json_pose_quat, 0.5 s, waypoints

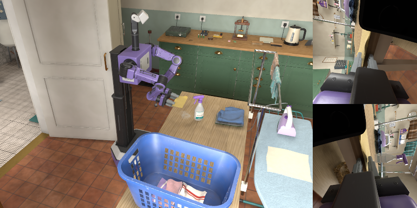R 394 -13 800, 97 0 -22, 22 0 97, 21. L 394 117 799, 97 1 -22, -22 0 -97, 22. Base. Camera 936 -1914 2032, -29 80 -53, 94 34 -1
{"right": {"position": [0.394, -0.013, 0.800], "rotation": [0.440, 0.552, 0.554, 0.441], "gripper": 0.021}, "left": {"position": [0.394, 0.117, 0.799], "rotation": [0.443, -0.556, 0.550, -0.438], "gripper": 0.022}, "base": [0.000, 0.000, 0.000]}

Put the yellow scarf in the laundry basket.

{"right": {"position": [0.393, -0.011, 0.808], "rotation": [0.440, 0.553, 0.554, 0.441]}, "left": {"position": [0.392, 0.110, 0.807], "gripper": 0.021}}
